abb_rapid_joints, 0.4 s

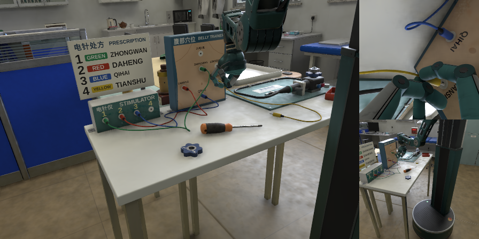R joints 82 23 78 -5 -113 -25, 163 -462 72, 25 -39 -88, 46 -76 47, 16, tips 0 30 106, 8 5 137, -9 5 137. Torso joints 759. Base. Camera 231 481 348, 11 -92 -39, -99 -8 -7
MoveAbsJ [82.2,22.8,78.5,-4.9,-112.6,-25.2], vmax, fine, tool0;
g_MoveTo 16.0;
Set_thumb [0.0,29.6,106.3];
Set_index [8.0,4.6,136.6];
Set_middle [-8.6,5.0,136.6];
Set_torso [759.0];
Set_base [0.0,0.0,0.0];

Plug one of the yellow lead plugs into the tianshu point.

MoveAbsJ [82.2,23.0,78.2,-4.9,-112.5,-25.2], vmax, fine, tool0;
g_MoveTo 1.1;
Set_thumb [0.0,29.3,107.0];
Set_index [-2.0,-0.8,129.4];
Set_middle [2.1,-0.9,128.3];
Set_base [0.1,0.0,0.0];
